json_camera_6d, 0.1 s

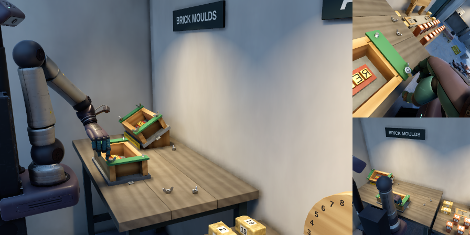R -303 155 1416, 2 98 22, 69 14 -71, 27, tips 15 20 124, 13 80 126, 7 44 74, -10 40 66, -21 39 59. Base. Camera 575, -2 -98 -22
{"arm": {"position": [-0.303, 0.155, 1.416], "rotation": [0.722, -0.166, 0.671, 0.691, 0.140, -0.709], "gripper": 0.027, "thumb": [0.015, 0.020, 0.124], "index": [0.013, 0.080, 0.126], "middle": [0.007, 0.044, 0.074], "ring": [-0.010, 0.040, 0.066], "little": [-0.021, 0.039, 0.059]}, "base": [0.000, 0.000, 0.000]}

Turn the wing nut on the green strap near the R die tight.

{"arm": {"position": [-0.295, 0.151, 1.434], "rotation": [0.806, -0.151, 0.572, 0.591, 0.166, -0.789], "gripper": 0.012, "thumb": [0.015, 0.020, 0.124], "index": [0.014, 0.072, 0.125], "middle": [0.007, 0.044, 0.074], "ring": [-0.010, 0.040, 0.066], "little": [-0.021, 0.039, 0.059]}, "base": [0.000, 0.000, 0.000]}
